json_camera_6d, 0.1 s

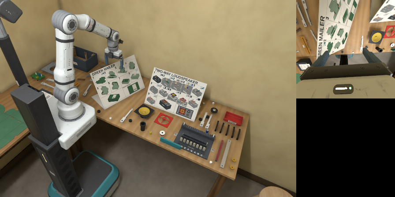R -238 -237 1510, -5 74 67, 90 33 -29, 110. Base. Camera 2012, 5 -73 -68
{"arm": {"position": [-0.238, -0.237, 1.510], "rotation": [0.435, -0.587, 0.682, 0.899, 0.326, -0.293], "gripper": 0.110}, "base": [0.000, 0.000, 0.000]}

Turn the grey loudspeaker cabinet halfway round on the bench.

{"arm": {"position": [-0.278, -0.262, 1.542], "rotation": [0.430, -0.590, 0.683, 0.901, 0.327, -0.285], "gripper": 0.110}, "base": [0.000, 0.000, 0.000]}
